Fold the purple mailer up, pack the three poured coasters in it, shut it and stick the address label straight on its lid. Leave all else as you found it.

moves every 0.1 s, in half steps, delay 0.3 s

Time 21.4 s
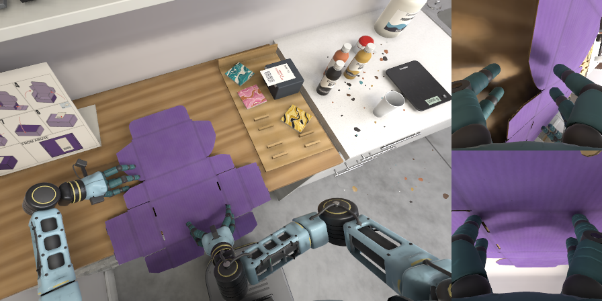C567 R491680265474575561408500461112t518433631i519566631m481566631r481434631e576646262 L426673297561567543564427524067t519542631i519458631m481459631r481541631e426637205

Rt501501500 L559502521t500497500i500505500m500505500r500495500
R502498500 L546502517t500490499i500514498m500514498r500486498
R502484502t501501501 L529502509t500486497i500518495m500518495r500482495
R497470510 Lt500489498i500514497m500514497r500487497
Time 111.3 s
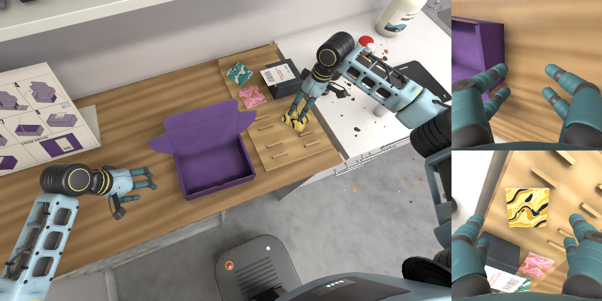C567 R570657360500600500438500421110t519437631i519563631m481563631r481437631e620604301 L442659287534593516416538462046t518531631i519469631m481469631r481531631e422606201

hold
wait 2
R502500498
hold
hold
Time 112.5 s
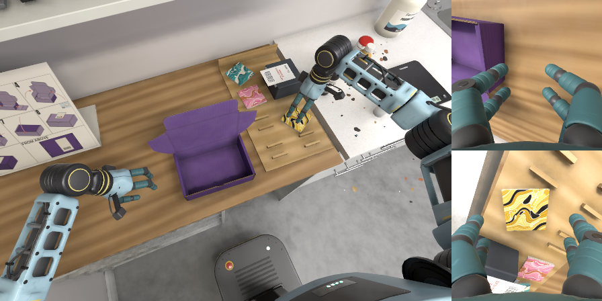C567 R570663360497600494438493421110t519437631i519563631m481563631r481437631e618605301 L442659287534593516416537461046t518531631i519469631m481469631r481531631e422606201

R499546492
R499530494
R499516494
R500508496500500500500
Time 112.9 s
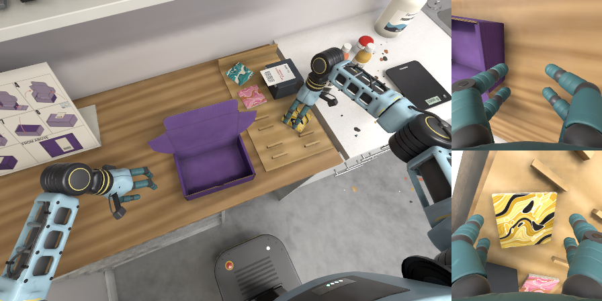C567 R570675360492599486439484422110t519437631i519563631m481563631r481437631e613610302 L442659287534593516416537461046t518531631i519469631m481469631r481531631e422606201

R502506498
Rt500506500i500495499m500495499r500507500
Rt500512500i500489499m500489499r500513500
Rt500512500i500489500m500489500r500513501
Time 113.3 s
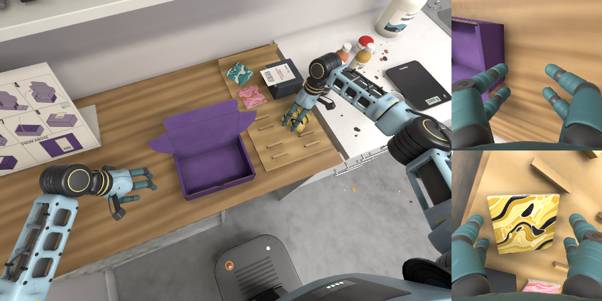C567 R570677360492599487439485422110t519436631i519563631m481563631r481436631e612612301 L442659287534593516416538462046t518531631i519469631m481469631r481531631e422606201

Rt500512500i500489500m500489500r500515501
Rt500507501i500493501m500492501r500513502
Rt500512502i500484501m500484501r500523503
R499500494t500516500i500477499m500477499r500530501
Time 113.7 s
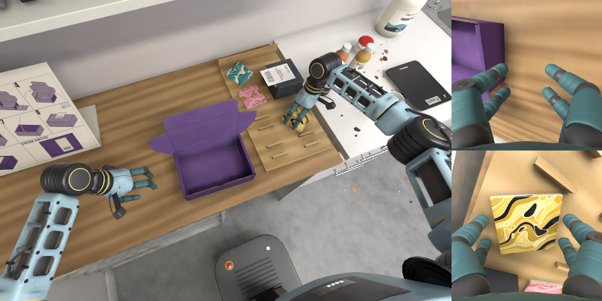C567 R570678361493599488439486422092t519445631i519553631m481553631r481440630e612612301 L442659287534593515416537462046t518531631i519469631m481469631r481531631e422606202

R500492496t500516500i500479499r500528501
R500476498t500513499i500485498m500485498r500525499
R500444498506500497500t500491500i500515500m500515500r500491500e517472504
R500418496513500492500i500519500r500481499
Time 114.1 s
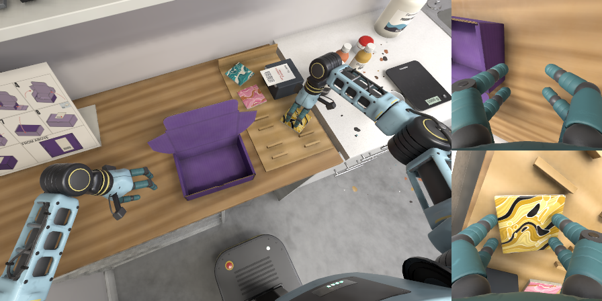C567 R570677360493599488439486422061t519458632i519536632m481536632r481455631e613612301 L442659287534593516416537462046t518531631i519469631m481469631r481531631e422606201

R501432494513500492500r500482500
Rr500492499
hold
R502498498
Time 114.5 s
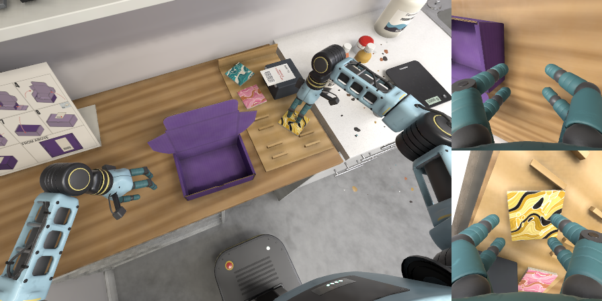C567 R570669360495600492439490422071t519455632i519542632m481542632r481456632e615608301 L442659287534593515416538461046t518531631i519469631m481469631r481531631e422606201

hold
hold
R503464494507500495500
R503434492513500492500
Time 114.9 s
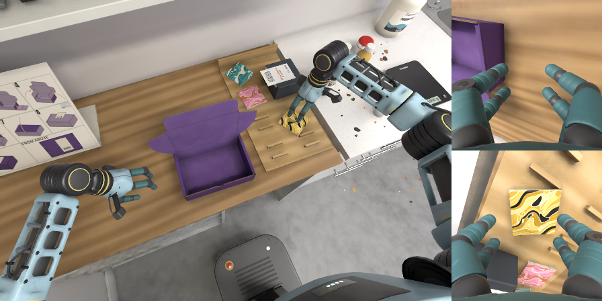C567 R570666360496600493439492421078t519453631i519547631m481547631r481452631e617607301 L442659287534593515416538461046t518531631i519469631m481469631r481531631e422606201

R503436494513500492500
R502462496507500495500
hold
hold
